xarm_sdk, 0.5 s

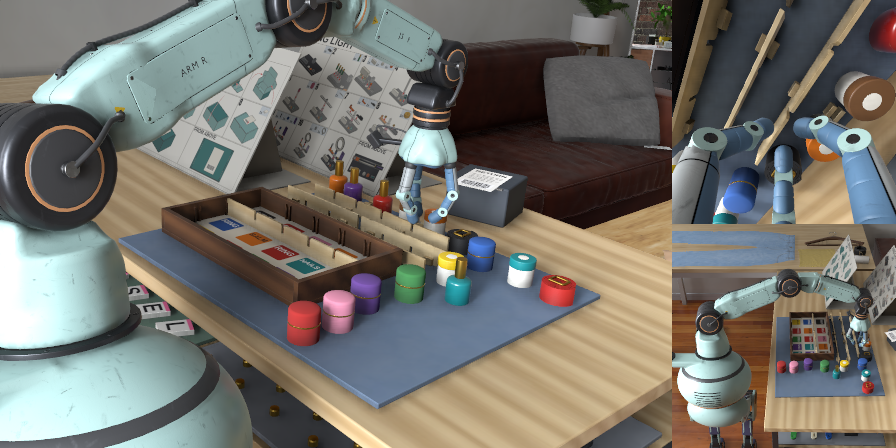R 69 -677 61, -1 0 -100, 5 -100 0, 22, tips 0 -19 147, 16 9 147, -17 9 147. Base. Camera -789 271 518, 70 -62 -36, -64 -76 6
arm.set_servo_cartesian([68.7, -676.6, 61.1, 179.9, 0.5, 2.8])
arm.set_gripper_position(134)
arm.move_thumb(0.0, -19.4, 146.8)
arm.move_index(16.4, 9.5, 146.9)
arm.move_middle(-16.8, 9.4, 146.7)
base.move(0.0, 0.0, 0.0)

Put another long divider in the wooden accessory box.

arm.set_servo_cartesian([69.4, -677.9, 48.8, 179.5, 0.1, 2.3])
arm.set_gripper_position(89)
arm.move_thumb(0.0, -13.4, 146.8)
arm.move_index(11.5, 6.5, 146.9)
arm.move_middle(-11.8, 7.4, 146.7)
base.move(0.1, 0.1, 0.0)
